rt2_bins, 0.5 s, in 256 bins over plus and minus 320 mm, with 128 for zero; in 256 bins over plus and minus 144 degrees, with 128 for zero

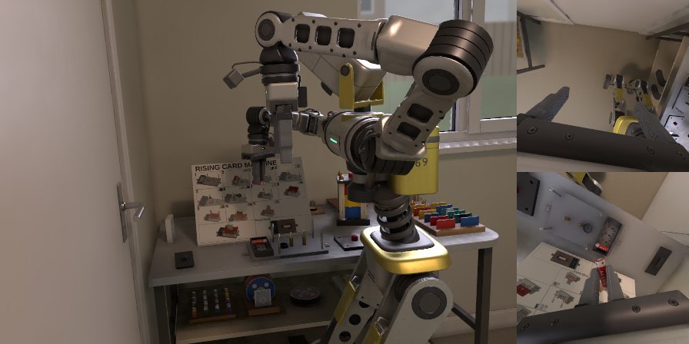R 296 -314 998, 4 2 -100, 71 71 4, 13. L 269 301 1179, 0 0 -100, 0 -100 0, 110. Base. Camera 338 1072 1293, -3 -98 -19, -100 4 -6

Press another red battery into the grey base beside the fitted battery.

0 131 136 74 127 130 162 255 128 128 128 128 128 128 0 128 128 128
